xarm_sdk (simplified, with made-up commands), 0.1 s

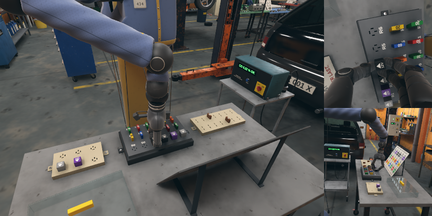R 733 -202 70, -10 0 -100, -95 29 9, 10, tips 0 -16 174, 15 23 178, -15 9 174. Base. Camera 1257 -403 620, -75 33 -57, 40 92 0
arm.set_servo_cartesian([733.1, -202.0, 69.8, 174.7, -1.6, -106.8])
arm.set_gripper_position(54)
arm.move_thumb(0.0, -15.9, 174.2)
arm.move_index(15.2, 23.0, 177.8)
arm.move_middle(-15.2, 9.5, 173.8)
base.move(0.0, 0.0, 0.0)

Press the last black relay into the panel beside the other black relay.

arm.set_servo_cartesian([732.3, -200.9, 60.0, 174.9, -2.0, -107.0])
arm.set_gripper_position(0)
arm.move_thumb(0.0, 7.5, 162.6)
arm.move_index(15.2, -2.7, 168.5)
arm.move_middle(-15.2, -0.7, 169.7)
base.move(0.1, 0.1, 0.0)
